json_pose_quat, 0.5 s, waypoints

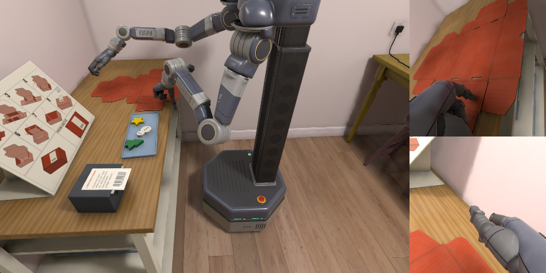R 734 -182 839, 10 20 -98, 89 42 17, 0, tips 64 95 79, 23 81 105, 5 84 111, -13 78 106, -31 69 91. L 403 -15 773, 0 -1 -100, -65 76 -1, 72, tips 15 12 123, 15 -106 123, 6 -44 75, -10 -40 66, -21 -39 60. Base. Camera 240 919 1310, -1 -78 -63, -100 3 -2
{"right": {"position": [0.734, -0.182, 0.839], "rotation": [0.011, -0.525, -0.844, -0.109], "gripper": 0.000, "thumb": [0.064, 0.095, 0.079], "index": [0.023, 0.081, 0.105], "middle": [0.005, 0.084, 0.111], "ring": [-0.013, 0.078, 0.106], "little": [-0.031, 0.069, 0.091]}, "left": {"position": [0.403, -0.015, 0.773], "rotation": [0.000, -0.346, 0.938, -0.003], "gripper": 0.072, "thumb": [0.015, 0.012, 0.123], "index": [0.015, -0.106, 0.123], "middle": [0.006, -0.044, 0.075], "ring": [-0.010, -0.040, 0.066], "little": [-0.021, -0.039, 0.060]}, "base": [0.000, 0.000, 0.000]}

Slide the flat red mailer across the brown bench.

{"right": {"position": [0.733, -0.181, 0.840], "index": [0.023, 0.080, 0.105], "little": [-0.032, 0.069, 0.091]}, "left": {"position": [0.404, -0.015, 0.772], "rotation": [0.000, -0.346, 0.938, -0.002], "gripper": 0.067, "thumb": [0.015, 0.011, 0.123], "index": [0.015, -0.096, 0.127]}}
